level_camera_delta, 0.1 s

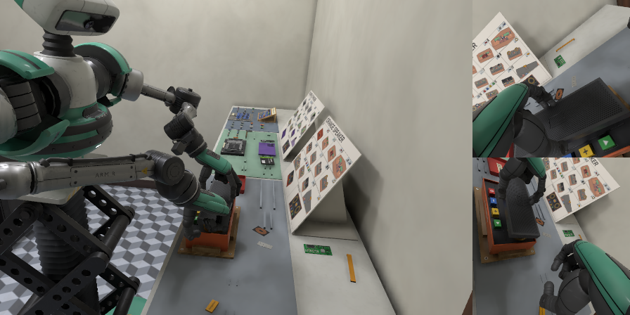R -46 418 579, 0 100 0, 77 0 64, 10, tips 18 29 107, 18 64 108, 6 44 74, -10 41 66, -21 39 60. L -27 434 792, 5 100 -1, -100 5 5, 63, tips 15 -7 125, 24 -83 126, 7 -87 125, -10 -43 56, -22 -42 51. Base. Camera 1347, 2 37 93, 100 -5 0

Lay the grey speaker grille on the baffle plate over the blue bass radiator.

R500500500500500500501t500501500i500499500m500500500r500500500l500500500 L499514500499494493485t500485499i500505500m500511498r500500500l500500500 B500500500
